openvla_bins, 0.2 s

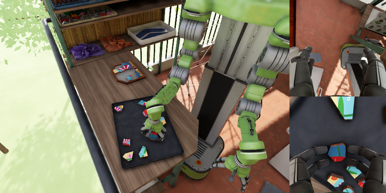R 50 225 967, 1 70 71, -93 -26 27, 45, tips 18 -31 131, 18 30 130, -18 31 130, -18 -30 130. L 397 372 797, 1 70 72, -73 -48 48, 126, tips 18 74 147, 18 -74 147, -18 -74 147, -18 74 147. Base. Camera 872, -1 -70 -72

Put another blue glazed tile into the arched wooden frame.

128 132 132 128 128 128 92 128 128 128 128 128 128 128 128 128 128 128 128 128 128 128 128 128 128 255 128 128 128 128 128 128 128 128 128 128 128 128 128 128 128
